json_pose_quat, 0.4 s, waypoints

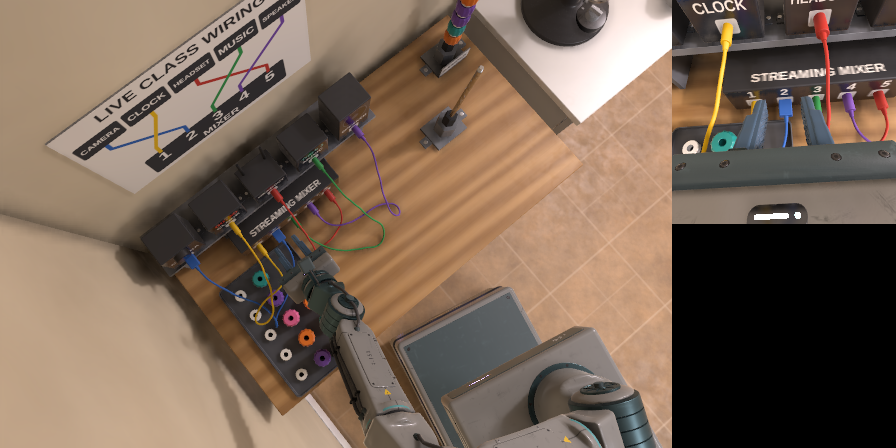R 603 368 111, 80 16 -58, 21 -98 1, 34. Camera 456 333 1206, 13 -7 -99, -45 -89 0
{"arm": {"position": [0.603, 0.368, 0.111], "rotation": [0.043, -0.885, -0.096, -0.454], "gripper": 0.034}}

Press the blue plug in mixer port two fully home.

{"arm": {"position": [0.611, 0.370, 0.069], "rotation": [0.044, -0.884, -0.096, -0.456]}}
